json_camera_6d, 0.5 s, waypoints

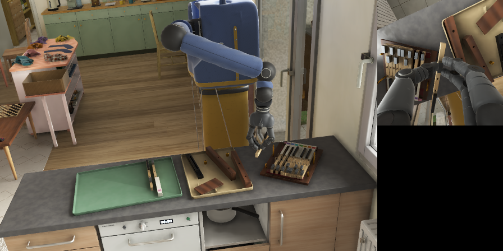R 332 92 1874, 2 87 48, -95 -14 28, 4, tips 0 -14 176, 15 14 177, -15 13 178. Base. Camera 1131, -8 -89 -45
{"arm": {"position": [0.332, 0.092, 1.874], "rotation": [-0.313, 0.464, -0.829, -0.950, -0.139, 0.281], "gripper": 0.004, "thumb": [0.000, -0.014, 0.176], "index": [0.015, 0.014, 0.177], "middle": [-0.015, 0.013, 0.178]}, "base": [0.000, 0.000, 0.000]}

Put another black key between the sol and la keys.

{"arm": {"position": [0.446, 0.106, 1.890], "rotation": [-0.388, 0.460, -0.799, -0.922, -0.180, 0.344], "gripper": 0.000, "thumb": [0.000, 0.007, 0.166], "index": [0.015, -0.004, 0.169], "middle": [-0.015, -0.004, 0.170]}, "base": [0.000, 0.000, 0.000]}
